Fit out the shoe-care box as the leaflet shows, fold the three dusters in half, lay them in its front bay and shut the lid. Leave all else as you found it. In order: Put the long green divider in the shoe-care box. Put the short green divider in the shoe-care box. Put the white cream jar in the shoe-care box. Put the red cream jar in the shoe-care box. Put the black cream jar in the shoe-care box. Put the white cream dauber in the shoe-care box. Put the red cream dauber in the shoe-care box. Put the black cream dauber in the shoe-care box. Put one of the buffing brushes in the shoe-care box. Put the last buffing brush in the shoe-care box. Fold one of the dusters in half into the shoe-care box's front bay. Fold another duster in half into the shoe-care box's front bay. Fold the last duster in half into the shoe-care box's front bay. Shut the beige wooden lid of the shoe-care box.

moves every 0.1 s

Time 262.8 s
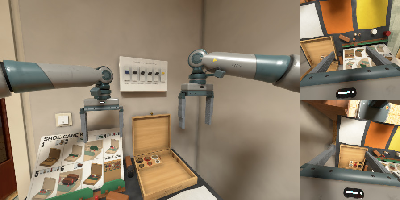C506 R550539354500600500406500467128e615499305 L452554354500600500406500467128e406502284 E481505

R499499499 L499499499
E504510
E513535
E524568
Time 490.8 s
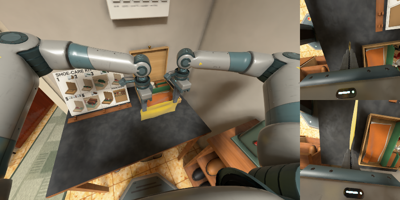C547 R541616357500600500466500594003e622547331 L494616340500600499466501594003e414530320 E489546

R540498519e525500481 L539498519
R537498518e521499483 L536498518
R529498514 L528499514
R520498510 L520499509
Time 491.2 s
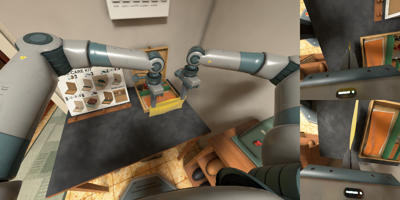C547 R553615363500600500466500594003e629547325 L507615346500600499466501594003e426532323 E489546

R511498505 L510499505
R504498502500500500500
hold
hold
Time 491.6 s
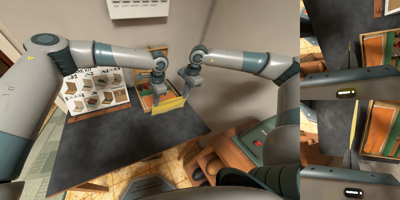C547 R556615365500600500466500594003e631547324 L510615348500600500466500594003e429532324 E489546

hold
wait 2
R499499498 L498499498
R498499498
L498499498
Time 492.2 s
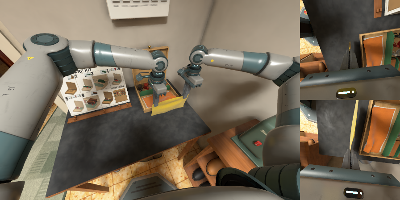C547 R556615364500600500466500594003e631547324 L509615348500600500466500594003e429532324 E489546

L498499498
hold
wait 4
Re498494501
Re499488500
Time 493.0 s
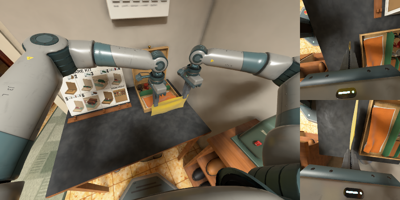C547 R556615364500600500466500594003e630547324 L509615347500600500466500594003e429532324 E489546

Re498481500
Re498477499
Re497475499
Re496475499
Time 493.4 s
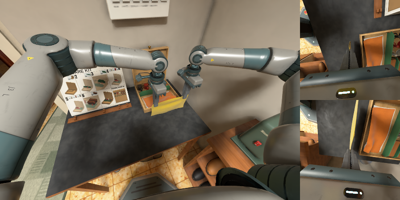C547 R556616364500600500466500594003e630540324 L509615347500600500466500594003e429532324 E489546

Re495478500
R500498499
hold
hold
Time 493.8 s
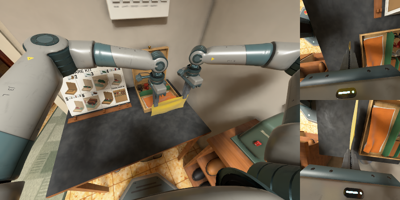C547 R556615364500600500466500594003e629534323 L509615347500600500466500594003e429532324 E489546

hold
hold
R499497501 L498498501
R498496505 L497496504
R496493511 L495493511
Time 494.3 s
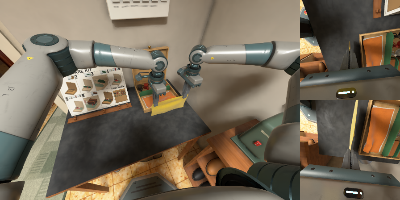C547 R555615366500600500466500594003e629534323 L509615348500600500466500594003e429532324 E489546

R495491516 L494491516
R494490521 L492490521
R493490523 L492490523
R492492525e482496513 L491493524
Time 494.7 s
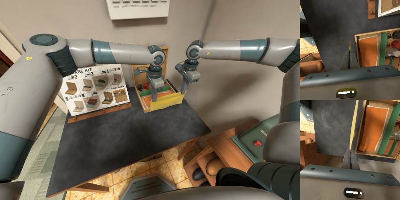C547 R553612372500600500466500594003e625533326 L507612356500600500466500594003e428532324 E489546

R491494525e480496514 L490495525
R490497526e480497514 L489497525
R490498526 L489498526
R490499526 L489499526
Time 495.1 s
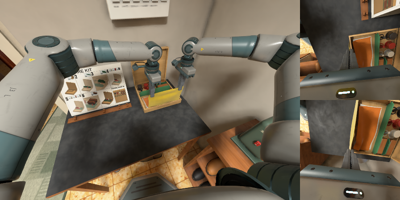C547 R550611381500600500466500594003e619532331 L504611365500600499466501594003e429534324 E489546

R490498526 L489499526e506504501
R490498526 L489499525
R490498526 L489499525
R490498526 L489499526
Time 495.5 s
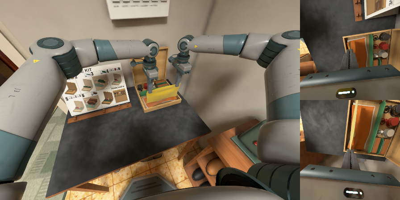C547 R547611390500600500466500594003e612532335 L500611373500600499466501594003e430535324 E489546

R490498526 L489499526
R490498526 L489499526
R490499526 L489498526
R490499526 L489498526
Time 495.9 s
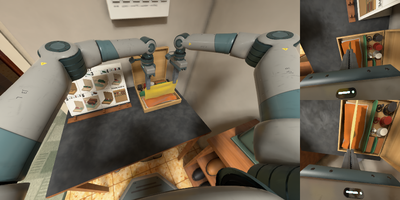C547 R544611400500600499466501594003e605533339 L497611382500600499466501594003e433537325 E489546

R490498526 L489499526
R490499525 L489500525
R491500525 L489501525
R491503525e470506512 L489503525e523509501
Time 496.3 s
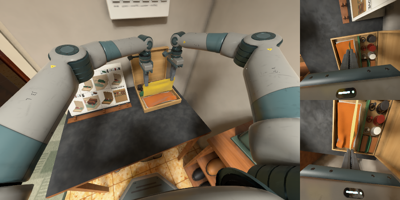C547 R541611408500600499466501594003e596535343 L494611391501600499466501594003e438540326 E489546

R491505524e469507512 L490506524
R492509522 L490509522
R492512519502500500500 L491512518502500501500
R495516512503500501500 L494517511504500502500
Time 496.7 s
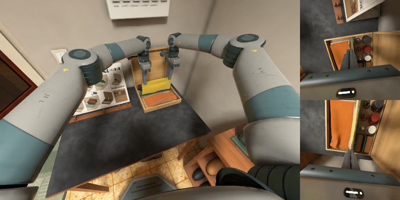C547 R538615416500600500466500594003e588537346 L491615399500600500466500594003e445543326 E489546

R498519504505500501500 L497521503505500502500
R501520495507500502500 L500521495507500503500
R504519489510500503500 L502519489509500503500
R506515484512500504500 L504516483512500504500
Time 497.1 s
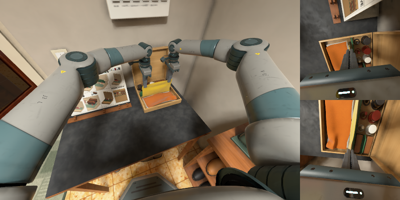C547 R538622415497600509466491594003e593540345 L492622398497600508466491594003e441545326 E489546

R507512480513500505500 L505513480513500504500e478489499
R507512479514500505500 L505513478514500505500e483487498
R507513479514500505500 L505513479514500505500
R506514480515500506500 L505515479514500505500
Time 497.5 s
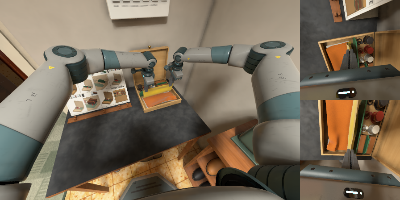C547 R540626409492597524467474591003e607541339 L494626392491597525467474591003e434541326 E489546

R506514481515500506500 L505515480515500505500
R506515481515500506500 L505515480515500505500
R506515480515500505500 L505516480515500505500
R506515480515500505500e528515482 L505516480515500505500
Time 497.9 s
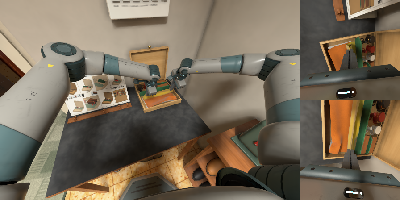C547 R542632404486590541469457585003e619544332 L496632386486590541469457585003e433538325 E489546

R506515481515500505500 L505516481515499506500
R506515481515500506500 L505515481515499506500
R506515481515500506500 L505516481514499506500
R506514481515500506500 L505515481514500505500
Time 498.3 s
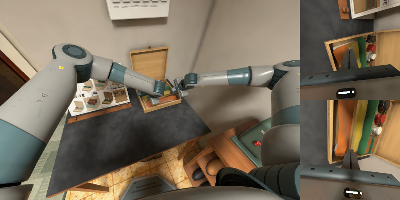C547 R545638398480581555472442576003e628551326 L498637381480581555472441576003e439540326 E489546

R505512483514500505500 L504514482513500505500e520518502
R504509486512500504500 L503510485511500504500e514521502
R502505490508500503500 L502507489508500503500e507522502
R501502494505500502500 Le504514501
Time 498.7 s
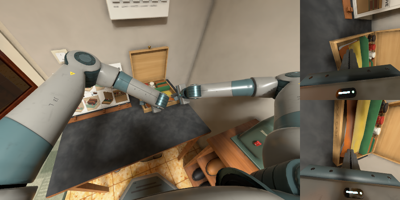C547 R546641394476573564475432569003e634559321 L499641377477573565475432569003e443545327 E489546

L500501496
hold
L499499498
hold
hold
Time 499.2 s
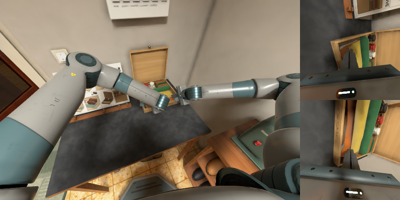C547 R546641393476572565475431568003e635560320 L499641376477572565475431568003e443546327 E489546

R500499498 L499499498
R501499497 L499499497501499501500
R502499494501500500500 L500500495
R502499493502500500500 L501500493
R502499493 L501500493501500501500
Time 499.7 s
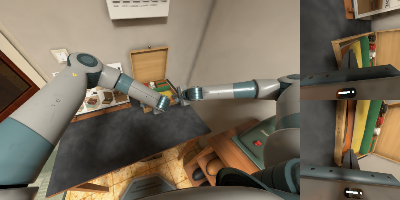C547 R546641392476572565475430567003e636561319 L500641375476572566476430567003e444546327 E489546

R502499495 L501499494
R501499497 L500499496501500500500
hold
hold
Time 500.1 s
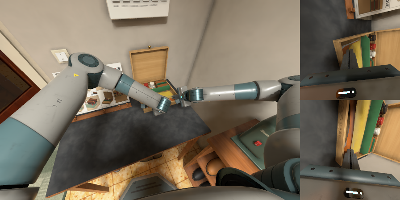C547 R547641391475571566475430567003e637561318 L500641374476571566476430567003e445547327 E489546

hold
R500497499501501500511 L498498499500500500511
R500497500
L499497500
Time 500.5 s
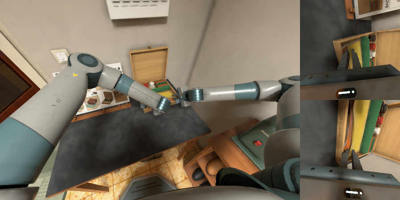C547 R547641391476571567476429566014e637561318 L500641374476571566476430567014e445547327 E489546

R499497499500500500500
R499496497 L500496498
R500494496 L501495496
R501491492 L502491492
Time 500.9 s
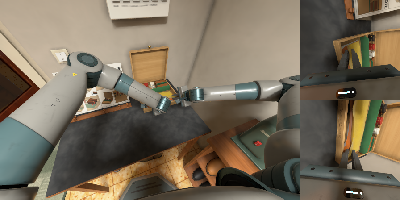C547 R547640391476571566476429567014e637561318 L500640374476571566476430567014e445546327 E489546

R502487490e504492496 L503487489
R503483488 L503483488
R503481488 L503481488
R503479489 L503480489
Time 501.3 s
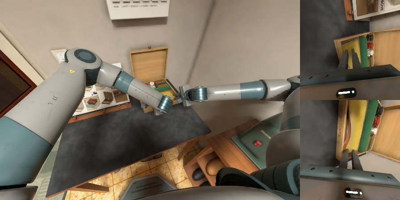C547 R548635387476571567476429566014e639558315 L501635370476571566476430567014e445543326 E489546

R502478491 L502478491
R501478493 L502478493
R501479494 L501479494
R501483495 L500483495
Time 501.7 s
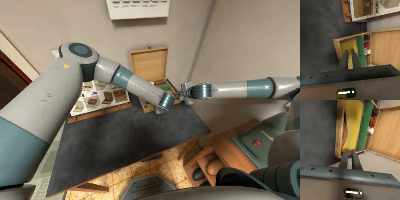C547 R549628385476571566476429566014e641556313 L502628368476571566476430567014e444539326 E489546

R501487496 L499487496500500500503
R499491497499500499500 L496491494499500500500
R498493497497500499503 L490493491497500499508e489493499
R498492496495500498500 L480492483494500498500e475489498
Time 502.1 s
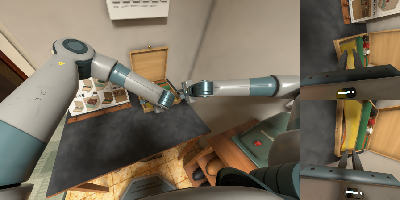C547 R549626384476572565475431568017e642554312 L500625366477572565476431568022e442536325 E489546

R498489495492500497503 L471490476491500496507e462485496
R498487493490500496500 L463488469488500496500e452483493
R497485493489500496500e491480509 L459487466487499495506
R498486492488500496500e489478510 L458486464486499495500
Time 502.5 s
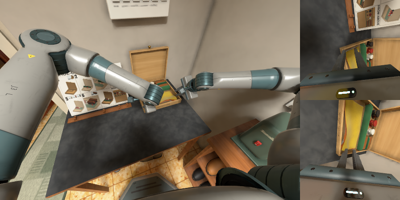C547 R549621383479580557473440575020e640549314 L489621356480581555472442576035e428530323 E489546

R498485493488500496505 L458486464486499495506
R498485492488500495500 L458485464486500494500
R498485492488500495500 L457486465487499493503
R497485492488500495500 L456486467489498491500
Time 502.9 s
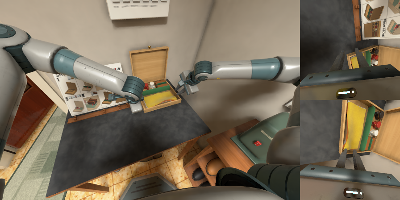C547 R548617380484588545470452582025e637542317 L475617345487590542468456584044e408526317 E489546

R498485492488500496505 L455487468491497489503
R498485492488500496500 L455487469492496488500
R498486492489500496500 L456488470493495487503e428502456
R498488493491500497500 L456488470493495487500
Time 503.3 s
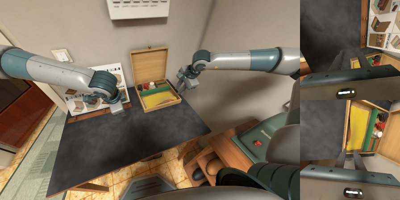C547 R548613378488594533468465588030e633537320 L460613335498594533459469586050e384526305 E489546

R498491495494500498500 L456487470493495487504
R499494497 L456487470493495487500
R499497498499500499500 L456487470494495487503
L456487471494495486500
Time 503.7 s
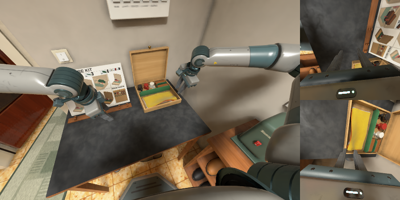C547 R548611377489595529468469589030e632535322 L446609325511596527450482585057e361528285 E489546

L456487471494495487500
R500499499 L458487472494495487500
L461488474494496488503e464516430
L469490479496497490500
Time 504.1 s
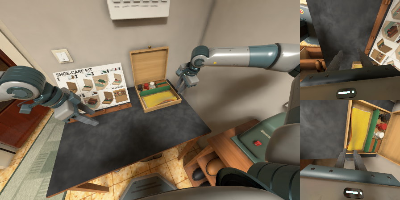C547 R548611378490595529467469589030e632535322 L432605316524595521444496583060e345534260 E489546

L478492485497498493500
L488495491
hold
hold
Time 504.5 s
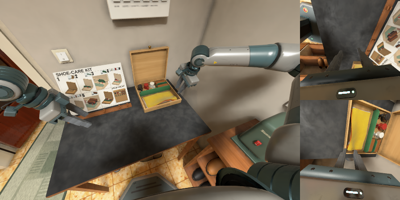C547 R548611378490595529467469589030e632535322 L428603314529594520443500582060e341537249 E489546

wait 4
L501500499
R501499499 L501500500
hold
hold
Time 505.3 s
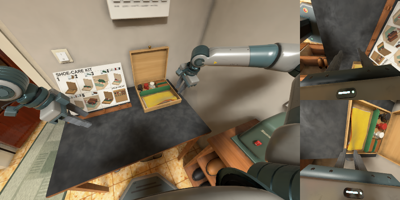C547 R548611378490595529467469589030e632535322 L428603314528594520443500582060e341537250 E489546

L501499499
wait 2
R499500500500498500500
R498501500499495499503
R496503501498490498500
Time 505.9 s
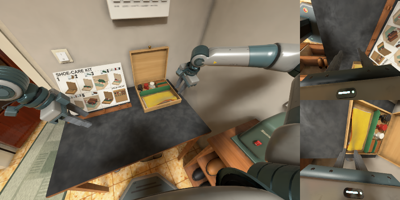C547 R548611378489595528464470588033e632535322 L428603314528594520443500582060e341537250 E489546

R494505502498485497500e492497507
R493506502498482496500
R492506502498480496503
R492506502497479495500
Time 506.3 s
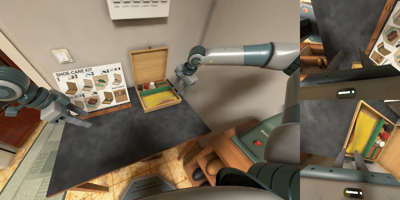C547 R545614379488597523445474580036e629535324 L428604314528594520443500582060e341537250 E489546

R492507503497479495500
R492507503497479495500
R492507503498479496503
R492507502498478496500
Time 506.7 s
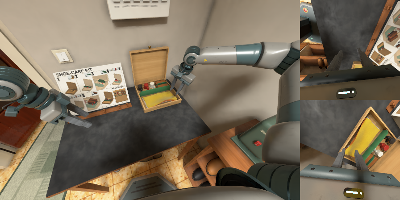C547 R543616380489598517426480564039e625535328 L428604314528594520443500582060e341537250 E489546

R492507502497478496500
R492507502497479495500
R492507503497479495503
R492507503498479496500e482500512
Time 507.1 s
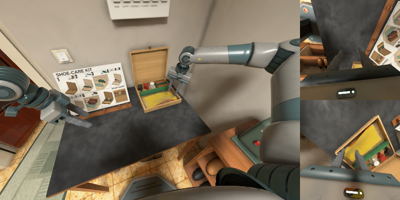C547 R540619381490599511411487544042e620537332 L428604314528594520443500582060e341537250 E489546

R493506503498479496500
R493506503497479496500
R493506503497478495504
R493507503497478495500
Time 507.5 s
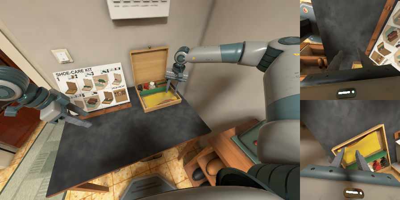C547 R537621382493600505403492521046e614536335 L428603314528594520443500582060e341537250 E489546

R493507503498479495500
R493507503498479496500
R493507503498479496500
R493511503498479496500
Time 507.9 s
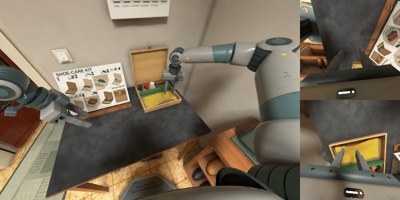C547 R535624384498600502400498497046e609538339 L428603314528594520443500582060e341537250 E489546

R492515504498479497503
R491521505499479498500
R491524506500480499500e482512510
R493522504500484499500
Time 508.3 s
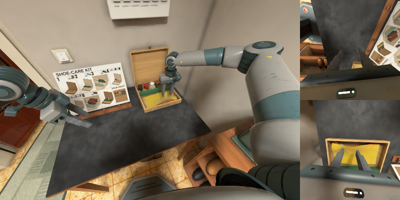C547 R532631386500600500404500473049e603542342 L428603313528594520443500582060e341537250 E489546

R495516503500489500500
R498510501501494500500
R500507499
R501507496
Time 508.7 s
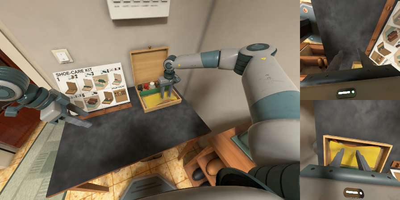C547 R531635386500600500406500466049e601544343 L428603313528594520443500582060e341537250 E489546

R502508494500500500500
R503511493
R503512493
R503513492
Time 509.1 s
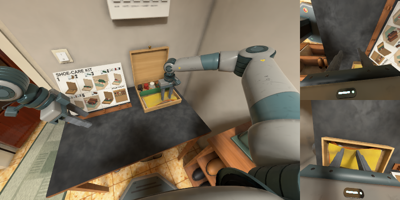C547 R532639384500600500406500466049e602545343 L428603313528594520443500582060e341537250 E489546

R503512492
R503512492
R503511493
R502508494
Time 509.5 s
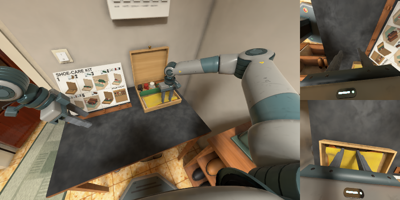C547 R532643382500600500406500466049e603548343 L428603313528594520443500582060e341537250 E489546

R502506496500500500497
R501503497500500500509
hold
hold
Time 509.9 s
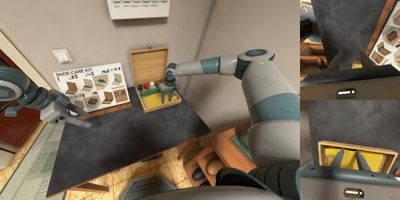C547 R533644381500600500406500466048e603548342 L428603314528594520443500582060e341537250 E489546

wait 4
R501500499
R501501499
R501502499
hold
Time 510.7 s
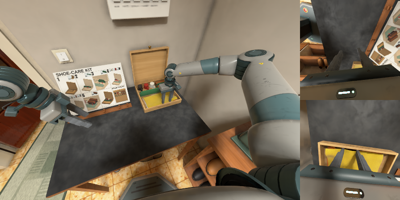C547 R533645381500600500406500466048e603549342 L428603313528594520443500582060e341537250 E489546

hold
R500500499
hold
hold
hold
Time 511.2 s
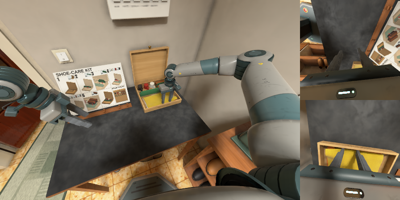C547 R533645381500600500406500466048e603549342 L428603313528594520443500582060e341537250 E489546

R501494499
R501487499
R500474500501500501500
R499463500502500501500
